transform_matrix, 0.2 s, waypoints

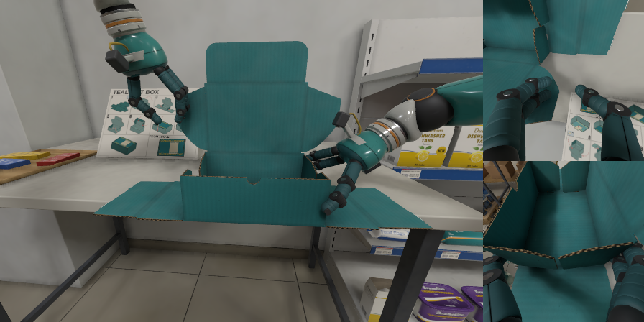R 532 -90 37, -4 79 -61, 100 5 0, 126, tips 0 -91 135, 12 82 140, -12 76 145. L 578 206 166, 34 -16 -93, 2 99 -16, 36, tips 0 27 145, 12 -26 147, -12 -27 147. Base. Head 5 18. Camera 195 9 190, 95 9 -30, 9 -100 0
right matrix: -0.031 0.999 -0.043 0.532 0.606 0.053 0.794 -0.090 0.795 -0.001 -0.607 0.037; gripper: 0.126; thumb: 0.000 -0.091 0.135; index: 0.012 0.082 0.140; middle: -0.012 0.076 0.145
left matrix: -0.941 0.022 0.339 0.578 -0.034 0.987 -0.158 0.206 -0.338 -0.160 -0.928 0.166; gripper: 0.036; thumb: 0.000 0.027 0.145; index: 0.012 -0.026 0.147; middle: -0.012 -0.027 0.147
base: 0.000 0.000 0.000
head: 0.091 0.308

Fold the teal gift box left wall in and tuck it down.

right matrix: -0.024 0.999 -0.047 0.530 0.608 0.052 0.792 -0.092 0.793 -0.010 -0.609 0.030; thumb: 0.000 -0.077 0.142; index: 0.012 0.081 0.140; middle: -0.012 0.050 0.152
left matrix: -0.946 0.023 0.323 0.581 -0.040 0.981 -0.189 0.208 -0.321 -0.191 -0.928 0.163; index: 0.012 -0.027 0.147; middle: -0.012 -0.027 0.146
